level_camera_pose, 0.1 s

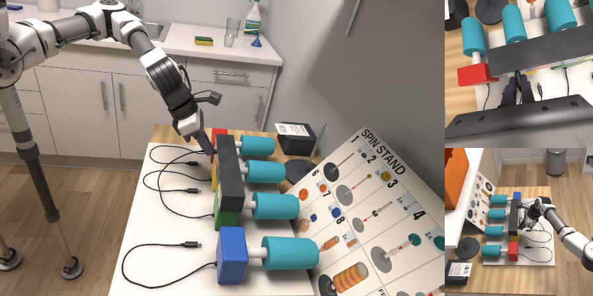R 17 419 597, 52 85 4, 7 0 -100, 11. Camera 553, 7 57 82, 99 -13 0
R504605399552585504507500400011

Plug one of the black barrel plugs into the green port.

R504604399553585504507500400030
